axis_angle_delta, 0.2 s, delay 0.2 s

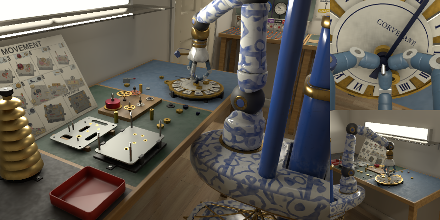R 330 -206 838, 2 -2 -100, 2 -100 2, 12, tips 0 -16 133, 11 7 133, -11 7 133. Base. Camera -139 982 1269, 42 -81 -41, -88 -47 2

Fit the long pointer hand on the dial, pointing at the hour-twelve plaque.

position: 0.0 0.0 -0.3; gripper: 0.0; thumb: 0.0 0.7 -0.4; index: -0.8 -0.6 -0.6; middle: 0.7 -0.8 -0.6
base: 0.0 0.0 0.0
